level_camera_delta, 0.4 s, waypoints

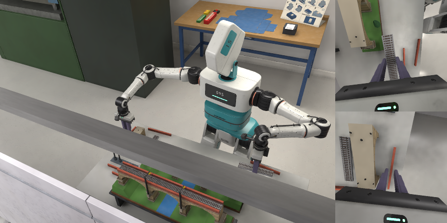R -378 1400 1465, 0 100 0, -88 0 48, 21. L 366 1265 997, 0 100 0, 42 0 91, 35. Base. Camera 1444, -5 64 76, 100 8 0

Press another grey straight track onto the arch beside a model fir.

R500500500500500500500 L370472479500505500491 B500500500
